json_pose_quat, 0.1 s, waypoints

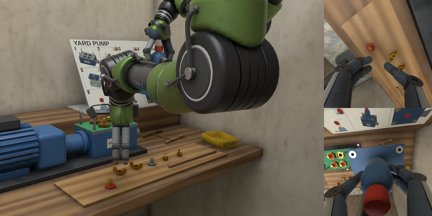R 671 -220 289, 0 0 -100, 0 -100 0, 49, tips 0 -37 145, 12 30 147, -12 29 147. L 445 107 83, 1 0 -100, 80 -61 1, 26, tips 0 22 145, 12 -21 146, -12 -21 147. Base. Camera -200 574 375, 71 -67 -21, -68 -73 3
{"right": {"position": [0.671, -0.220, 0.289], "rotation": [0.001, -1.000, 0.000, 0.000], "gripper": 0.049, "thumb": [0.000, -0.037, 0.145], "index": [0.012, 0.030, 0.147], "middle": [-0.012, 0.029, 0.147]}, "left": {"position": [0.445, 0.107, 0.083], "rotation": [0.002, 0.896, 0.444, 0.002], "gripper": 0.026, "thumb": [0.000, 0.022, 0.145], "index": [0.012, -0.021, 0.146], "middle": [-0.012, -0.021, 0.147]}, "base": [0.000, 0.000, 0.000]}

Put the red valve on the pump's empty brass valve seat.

{"right": {"position": [0.671, -0.220, 0.295], "gripper": 0.035, "thumb": [0.000, -0.011, 0.139], "index": [0.012, 0.008, 0.141], "middle": [-0.012, 0.006, 0.139]}, "left": {"position": [0.433, 0.139, 0.067], "rotation": [0.002, 0.886, 0.464, 0.002], "thumb": [0.000, 0.021, 0.146]}}
